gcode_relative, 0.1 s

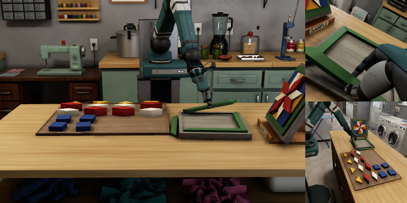R 616 167 68, 4 30 -95, 99 -14 0, 9, tips 15 30 124, 15 64 125, 7 44 64. Base. Camera 2085 -188 506, -96 7 -27, 7 100 -1

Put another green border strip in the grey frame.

G91 G1 X-0.2 Y0.3 Z-6.9 A0.0 B0.0 C0.0 S0.0
